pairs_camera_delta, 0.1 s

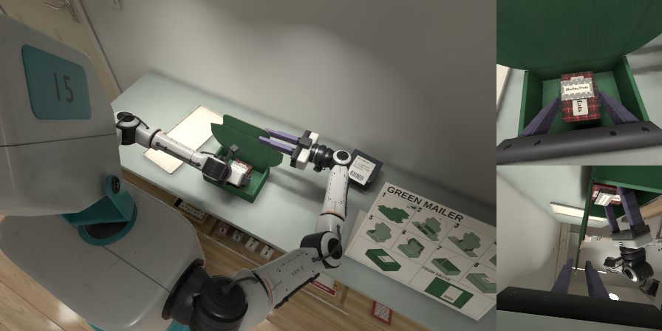R 58 -99 966, -88 -35 32, -47 72 -50, 30. L -49 40 1125, 22 12 97, 88 40 -25, 97. Base. Camera 1776, 2 -56 -83

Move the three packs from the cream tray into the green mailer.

R: position x=-3 y=-2 z=+1 rotation rx=+0.0 ry=+0.1 rz=+0.1 | L: position x=+0 y=+1 z=+1 rotation rx=+0.0 ry=+0.1 rz=+0.0 grip=-8 | base forward=+0 left=+0 turn_left=+0.0
